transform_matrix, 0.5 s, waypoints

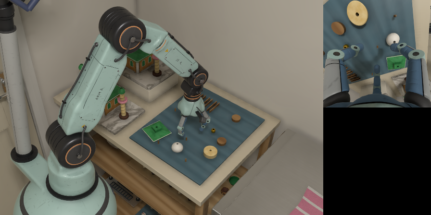R 415 -92 95, 0 1 -100, -62 79 1, 70, tips 0 -44 147, 37 21 146, -38 21 147. Base. Camera -419 -787 1180, 52 53 -67, 71 -70 0
matrix: -0.786 -0.618 -0.005 0.415 -0.618 0.786 0.010 -0.092 -0.002 0.011 -1.000 0.095; gripper: 0.070; thumb: 0.000 -0.044 0.147; index: 0.037 0.021 0.146; middle: -0.038 0.021 0.147
base: 0.000 0.000 0.000

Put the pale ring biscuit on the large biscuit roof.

matrix: -0.821 -0.571 0.001 0.430 -0.571 0.821 0.002 -0.185 -0.002 0.002 -1.000 0.057; gripper: 0.071; index: 0.037 0.022 0.146; middle: -0.038 0.021 0.146
